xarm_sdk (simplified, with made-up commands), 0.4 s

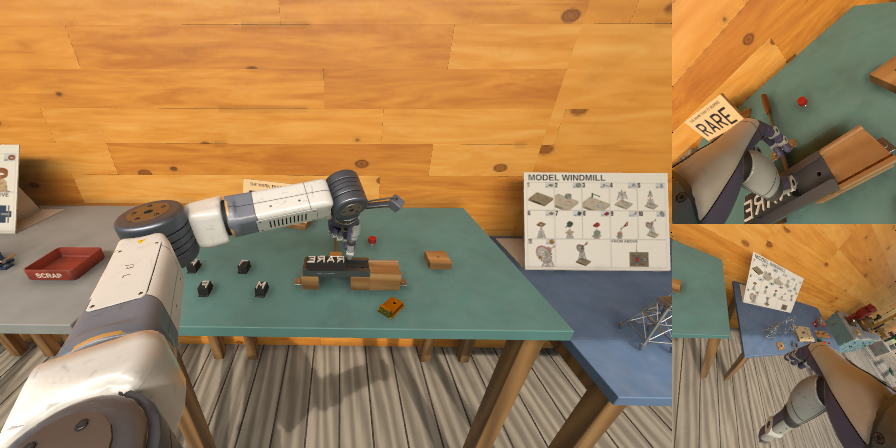R 538 -198 332, 0 0 -100, 100 0 0, 96, tips 15 -12 123, 21 106 124, 4 106 125, -13 107 122, -28 104 102. L 590 445 84, 0 0 -100, -75 -66 0, 32, tips 15 -24 124, 24 -70 125, 6 -71 125, -10 -40 66, -22 -39 59. Head 42 28. Camera 118 62 483, 65 59 -47, 67 -74 0
right.set_servo_cartesian([537.8, -198.2, 331.9, -179.9, 0.0, 90.0])
right.set_gripper_position(850)
right.move_thumb(14.9, -12.0, 123.1)
right.move_index(21.1, 105.6, 124.2)
right.move_middle(3.9, 106.3, 125.3)
right.move_ring(-12.5, 106.7, 121.6)
right.move_little(-28.1, 104.4, 102.2)
left.set_servo_cartesian([590.2, 445.3, 83.6, -179.9, 0.1, -48.5])
left.set_gripper_position(284)
left.move_thumb(15.3, -23.5, 124.1)
left.move_index(23.6, -69.9, 125.3)
left.move_middle(6.5, -71.2, 125.2)
left.move_ring(-10.1, -40.0, 65.9)
left.move_little(-21.6, -38.8, 59.2)
head.move(42.4, 28.1)

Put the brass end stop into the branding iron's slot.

right.set_servo_cartesian([537.5, -198.6, 332.0, -180.0, 0.0, 90.0])
left.set_servo_cartesian([565.1, 370.4, 99.3, -176.3, 0.0, -69.1])
left.set_gripper_position(287)
left.move_thumb(15.1, -23.7, 124.4)
left.move_index(23.6, -70.4, 124.8)
left.move_middle(6.3, -69.6, 124.8)
left.move_ring(-10.3, -40.2, 65.6)
left.move_little(-20.6, -38.7, 59.3)
